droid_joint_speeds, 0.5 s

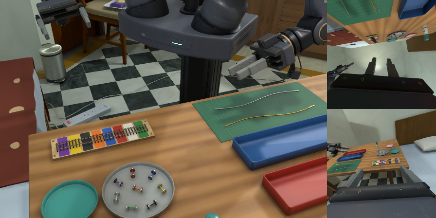R joints 22 33 -6 123 83 60 25, 447 -149 190, 47 83 -29, 84 -52 -13, 110. L joints 59 26 -4 125 75 65 -2, 369 339 159, 76 -55 -35, 64 72 25, 31. Torso joints 509. Camera 1018 539 523, -68 -43 -59, -54 84 0

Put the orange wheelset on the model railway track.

[0.00, 0.00, 0.00, 0.00, 0.00, 0.00, 0.00, 0.00, -0.34, -0.05, 0.09, -0.22, -0.21, -0.38, -0.06, 0.72, 0.000]
